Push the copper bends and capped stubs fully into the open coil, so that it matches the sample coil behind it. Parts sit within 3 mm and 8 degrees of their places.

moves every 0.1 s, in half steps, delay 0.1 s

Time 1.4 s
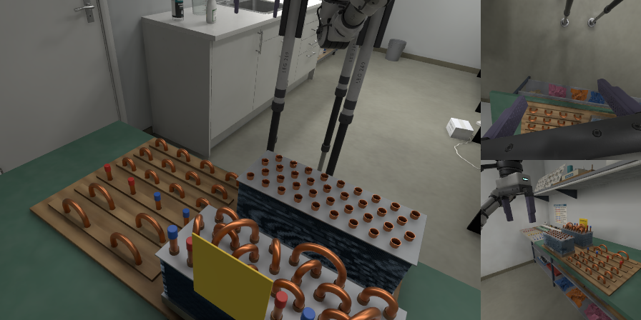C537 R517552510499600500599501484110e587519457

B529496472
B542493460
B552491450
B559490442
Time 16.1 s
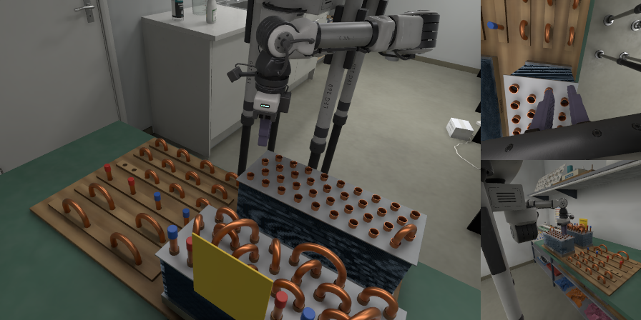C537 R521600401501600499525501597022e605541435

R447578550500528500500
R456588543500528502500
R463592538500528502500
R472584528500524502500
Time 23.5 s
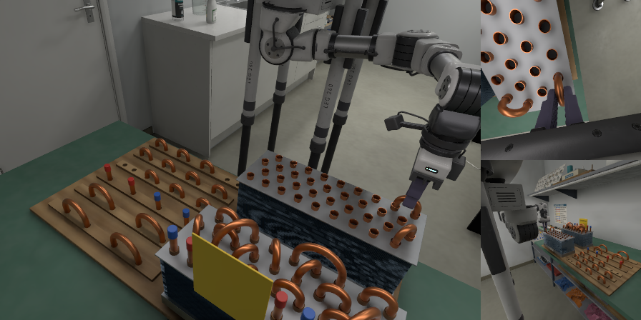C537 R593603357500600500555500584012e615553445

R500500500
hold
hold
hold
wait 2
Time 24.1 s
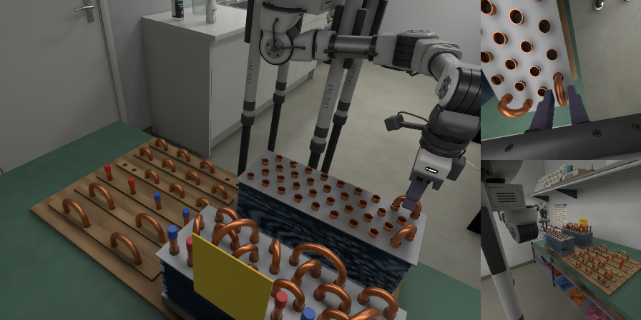C537 R593603357500600499555500584022e615553445

R500480500
R498460502
R485446508
R466446515
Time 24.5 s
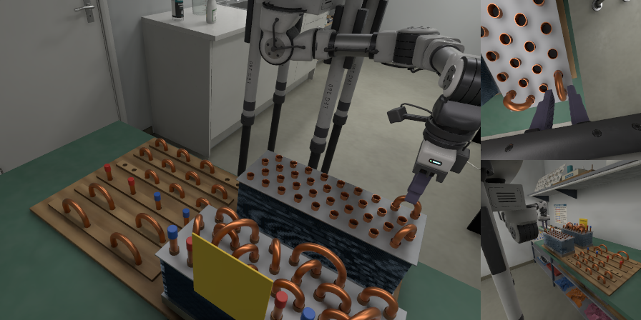C537 R592597358500600499555500584022e615551445

R436460530
R411478541
R400496547
R396504548
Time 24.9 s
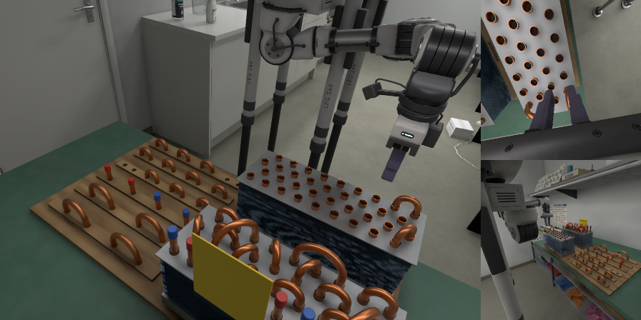C537 R578590364501600499555500584022e614546446

R394510548
R394512550
R396514549
R396512548
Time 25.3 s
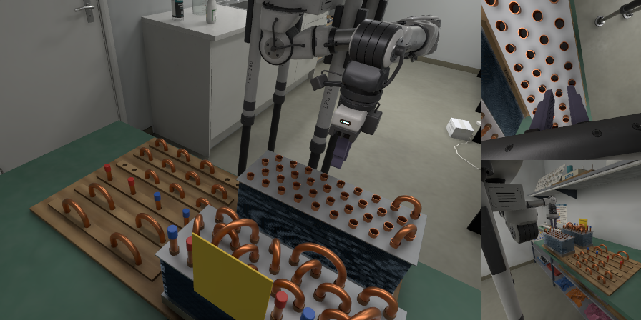C537 R553592376501600499554501584022e612545443

R396512548
R396512548
R396514548
R396520548
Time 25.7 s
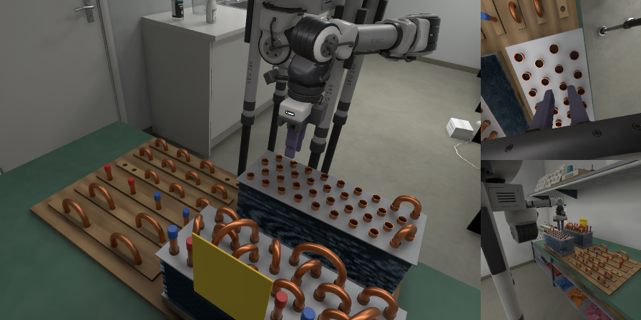C537 R534595384500600499555501584022e608543438

R400532547
R405544544
R415560541
R424574535
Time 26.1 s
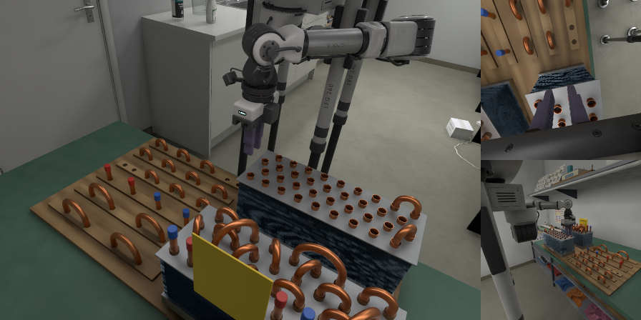C537 R513602394500600499555501584022e599542427

R438588529
R447594524
R460588518
R470576515
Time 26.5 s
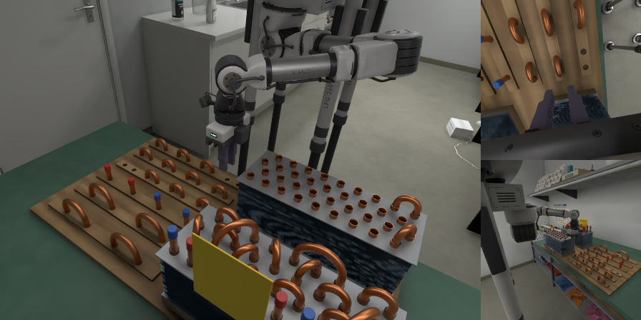C537 R501621399500600499555500584022e590548417

R483558509
R494540503
R500520500
hold
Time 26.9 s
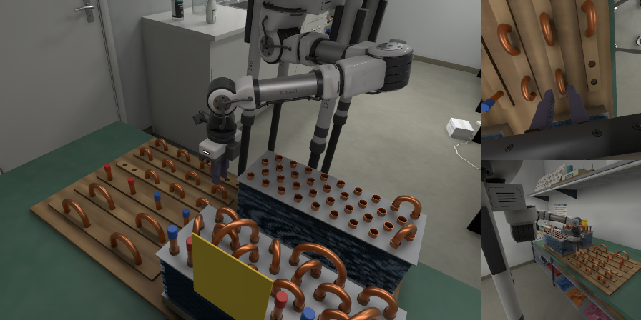C537 R498632401500600499555500584022e585554412

hold
hold
R500512500
R500526500502500500500
R500534500
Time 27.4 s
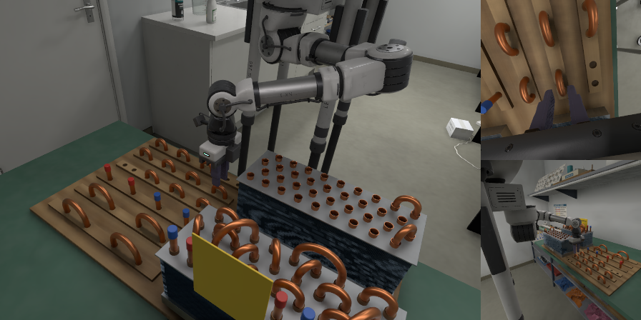C537 R498634401500600499555501584022e585555412

R502534498
R500524500
R500514500
hold
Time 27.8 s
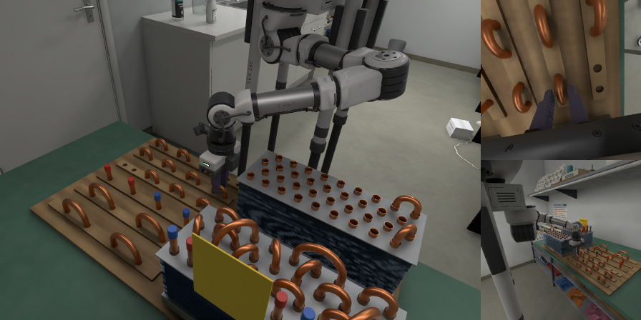C537 R498640401500600500555500584022e585559411

hold
R500500500500500500478
hold
hold
hold
